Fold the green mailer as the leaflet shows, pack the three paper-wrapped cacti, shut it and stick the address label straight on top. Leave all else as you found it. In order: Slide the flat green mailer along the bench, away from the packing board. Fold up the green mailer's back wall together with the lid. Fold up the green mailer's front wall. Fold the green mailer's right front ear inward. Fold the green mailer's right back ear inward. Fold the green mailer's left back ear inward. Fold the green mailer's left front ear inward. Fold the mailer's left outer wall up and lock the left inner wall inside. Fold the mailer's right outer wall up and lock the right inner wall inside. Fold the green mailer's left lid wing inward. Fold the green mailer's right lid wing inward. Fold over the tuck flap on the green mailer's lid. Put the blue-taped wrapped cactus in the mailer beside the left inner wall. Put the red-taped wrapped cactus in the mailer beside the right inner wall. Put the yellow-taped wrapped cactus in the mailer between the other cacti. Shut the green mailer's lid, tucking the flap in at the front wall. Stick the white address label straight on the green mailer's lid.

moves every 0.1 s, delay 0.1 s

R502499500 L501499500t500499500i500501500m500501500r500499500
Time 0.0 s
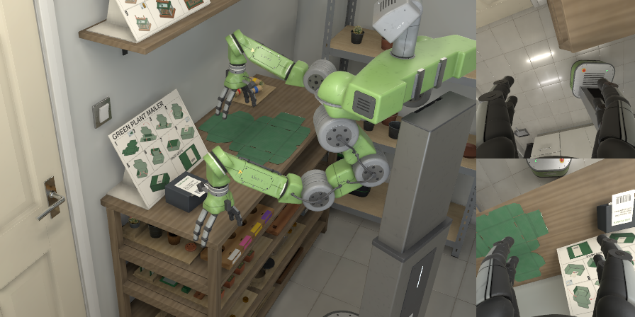C533 R506762726500600500427500431126t518426647i518574647m482574647r482426647e576715698 L494801599500600500573500569126t518574647i518426647m482426647r482574647e567762601

R510503503500492500500t500506500i500494500m500494500r500506500e505509501 L487495526511503506500t500494500i500506500m500506500r500494500e498499500
R521510507500480500500t500512500i500489500m500489500r500511500 L465489568529507514500t500488500i500512500m500512500r500488500
R532518511500473500500t500511500i500489500m500489500r500511500 L451476592539508521500t500489500i500512500m500512500r500488500
R540522514500471500500t500509499i500489499m500489499r500510499 L446461596541508524500t500491500i500511500m500511500r500489500
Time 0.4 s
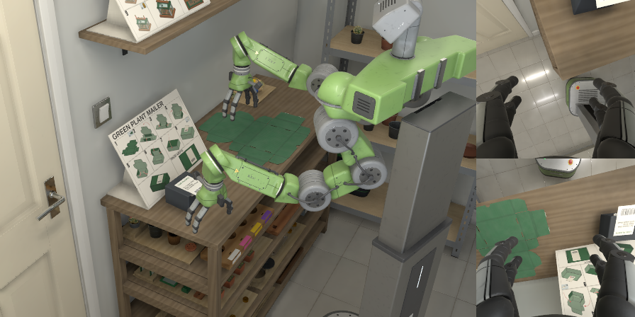C533 R513766729500600500447500415110t518437647i518563647m482563647r482437647e582721698 L480796624484593534579491561110t518563647i518437647m482437647r482563647e563764601

R545525515500470500500t500506500i500489500m500489500r500511500 L448445590540506526500t500494500i500511500m500511500r500489500
R545525515500470499500t500505500i500489500m500489500r500511500 L453433583540504528500t500495500i500511500m500511500r500489500
R545525515500471499500t500505500i500488500m500488500r500512500 L459424575539501528500t500495500i500511500m500511500r500489500
R545525515500471499500t500507500i500489500m500489500r500511500 L465418567538499527500t500493500i500511500m500511500r500489500
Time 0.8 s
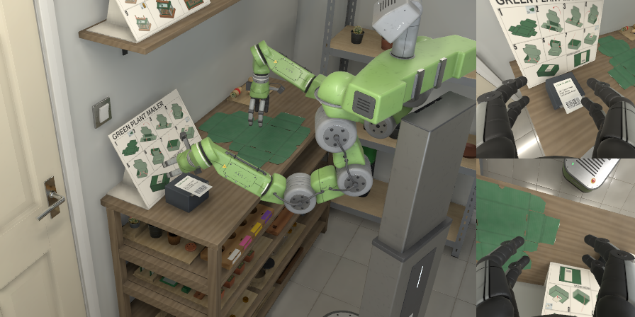C533 R532777736499600500489500401090t518444647i518550647m482550647r482450647e598731698 L457768662460549577586491550089t518555647i518450647m482450647r482550647e553768604

R545525515500471499500t500508500i500489500m500489500r500511500 L473416559537496525500t500492500i500511500m500511500r500489500
R545525516500470499500t500509500i500490500m500490500r500511500 L480417552535493522500t500491500i500511500m500511500r500489500
R544525516500470499500t500509500i500495500m500495500r500505500 L487422545534491518500t500491500i500505500m500505500r500495500
R544525516500471500500t500509500i500496500m500496500r500504500 L493430539533489514500t500491500i500504500m500504500r500496500
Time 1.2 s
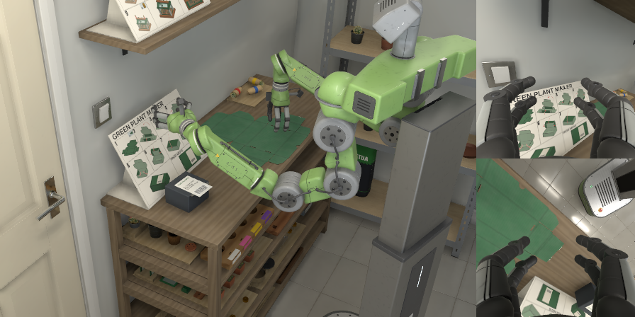C533 R551788743500600500533500406067t518455647i518538647m482538647r482462647e612737696 L447732685446492584584492553067t518545647i518462647m482462647r482538647e547770610

R539522513500471500500t500508500r500502500 L497442533530486508500t500492500
R530516509500471499500t500502500i500492499m500492499r500508499e510503498 L500454528527485502500t500498500i500508499m500508499r500492499e498501526
R518509505500478499500t500512498i500478495m500478495r500522495e506526501 L502470521522486499500t500488498i500522495m500522495r500478495e504490520
R508504502t500504499i500496499m500496499r500504499 L503485514515489497500t500496499i500504499m500504499r500496499
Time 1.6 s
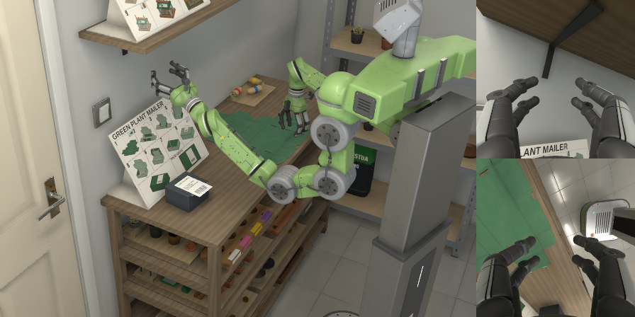C533 R564795748500600500567500426050t518463646i518529646m482529646r482471646e619744695 L445711697432460562573474563050t518536647i518471646m482471646r482529646e546768620

R502501499500498500500t500501500i500507501m500507501r500493501e498513502 L503495510510492495500t500499500i500493501m500493501r500507501e508479503
Rt500496501 L505496507508494496500
Ri500507501m500507501 L503500508508492493500
L504508510508489489500t500501500
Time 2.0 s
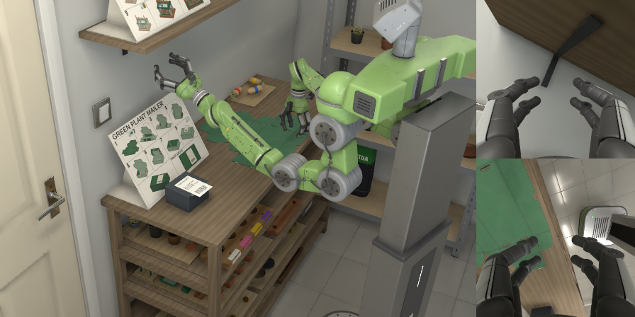C533 R564796748500600500569500427054t518465646i518535646m482535646r482465646e619747695 L445710700425457550565462566053t518535647i518466646m482466646r482534646e549761621

L506516510508486484500
L508531510506485478500
L511545507503484473500
L515558502500484468500
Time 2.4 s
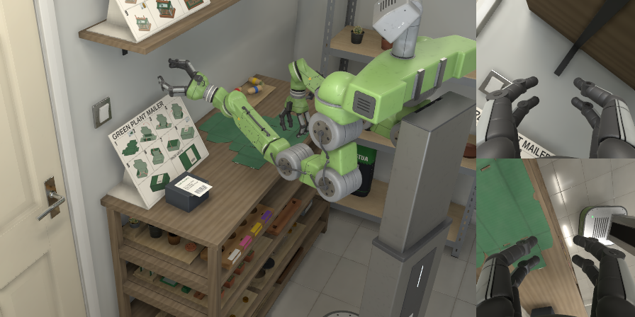C533 R564796748500600500568500427055t518464647i518536646m482536646r482464646e619747695 L448724704405481527533439573056t518536647i518464647m482464647r482536647e554752628

L519568496497485464500
L525575490494486461500
L531578486492487459500
L537576482492489457500
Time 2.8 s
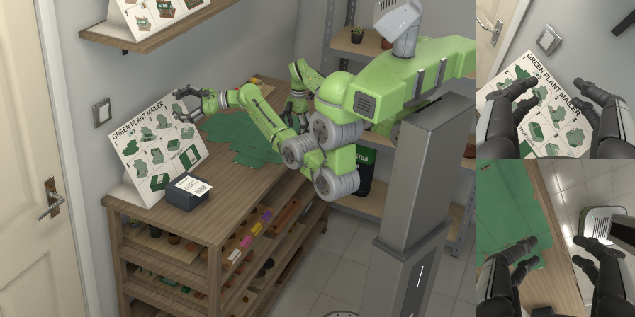C533 R564796748500600500568500427055t518464647i518536646m482536646r482464646e619747695 L458757701407536506482442579056t518536647i518464647m482464647r482536647e556746632

L544572478493491455500
L551564477496492454500
L556555478499492453500
L559541483502493452500
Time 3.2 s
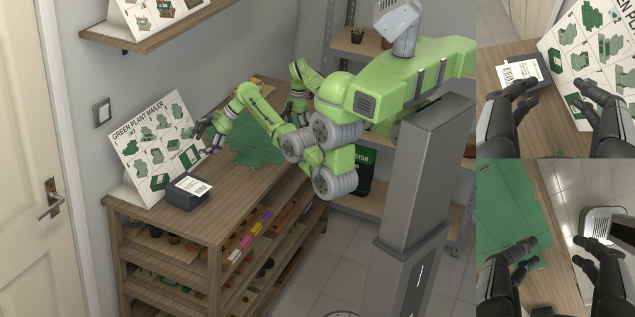C533 R564796748500600500568500427055t518464647i518536646m482536646r482464646e619747695 L482788692450586493443473578056t518536647i518464647m482464647r482536647e555741631

L560527490507495452500
L547514495508496463500
L522504497504497481500
L504500498
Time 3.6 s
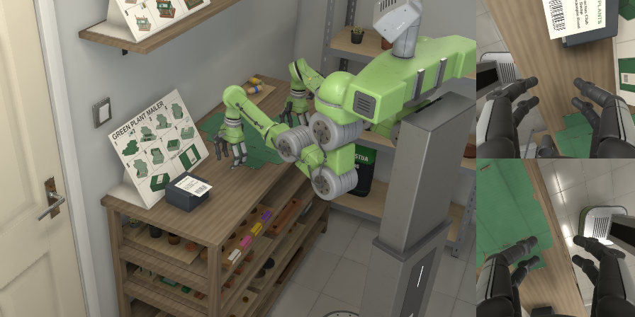C533 R564796748500600500568500427055t518464647i518536646m482536646r482464646e619747695 L502796690497600500432499574056t518536647i518464647m482464647r482536647e552740630

hold
hold
hold
L500499498
R501498499 L500499497
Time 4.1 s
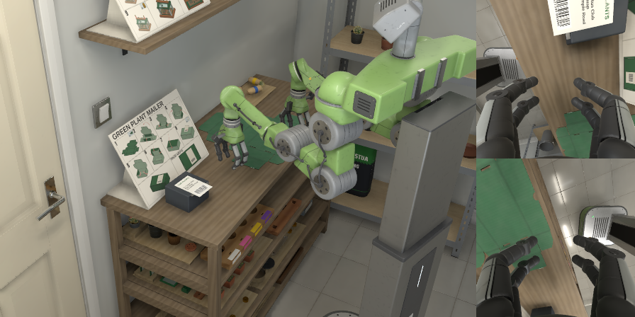C533 R564796748500600500568500427055t518464647i518536646m482536646r482464646e619747695 L502796690500600500432500573056t518536647i518464647m482464647r482536647e551740630

hold
hold
R501500499
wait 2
B503494501
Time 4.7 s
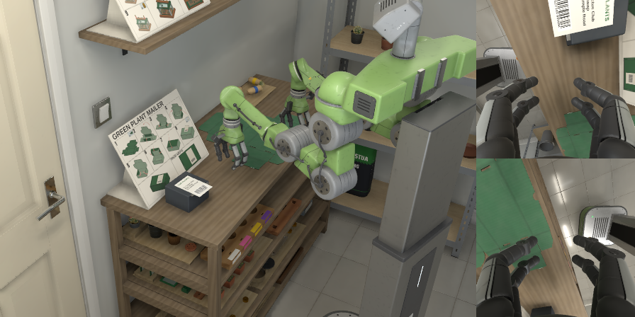C533 R564796748500600500568500427055t518464647i518536646m482536646r482464646e619747695 L502796689500600500431500573056t518536647i518464647m482464647r482536647e551740630

B507484503
R502500501 B513473506
B518464508
B522455510
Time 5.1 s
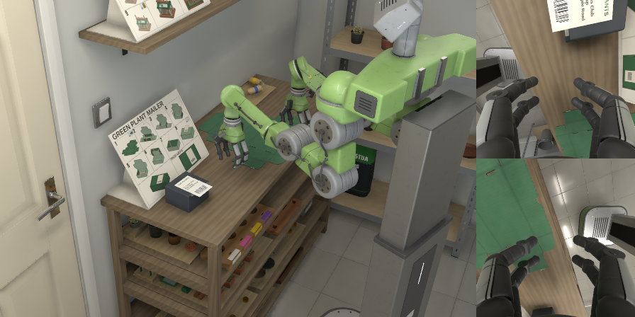C533 R565795752500600500569500428055t518464647i518536646m482536646r482464646e621747702 L503796693500600500431500572056t518536647i518464647m482464647r482536647e553740636

B525449511
B527445512
B528443513
B528443513
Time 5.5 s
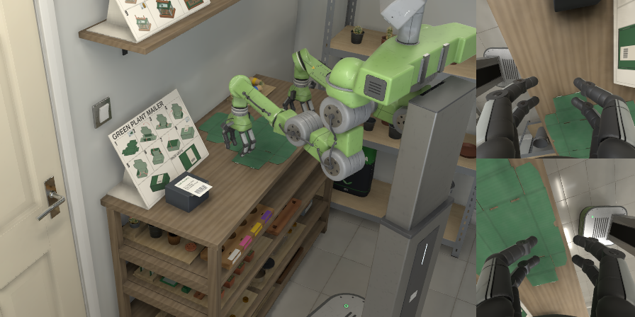C533 R569796774500600500571500430055t518464647i518536646m482536646r482464646e626747724 L510796714500600500428500570056t518536647i518464647m482464647r482536647e561740656

B527446512
B524450511
B521456510
B517465508
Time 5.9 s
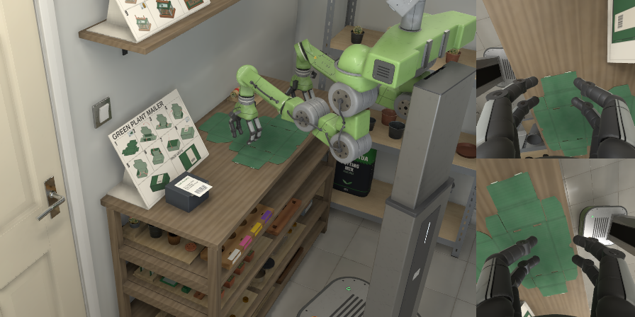C533 R573796797500600499574500433055t518464647i518536646m482536646r482464646e632747749 L515796734500600499426500567056t518536647i518464647m482464647r482536647e569740678

B512475505
B507486503
hold
hold
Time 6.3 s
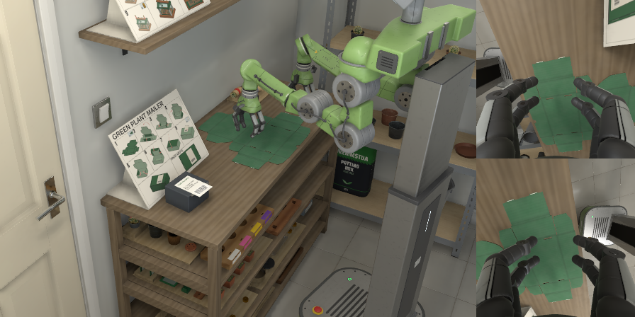C533 R575796809500600499575500434055t518464647i518536646m482536646r482464646e634747761 L518796745499600499425500566056t518536647i518464647m482464647r482536647e573740689

hold
hold
hold
hold
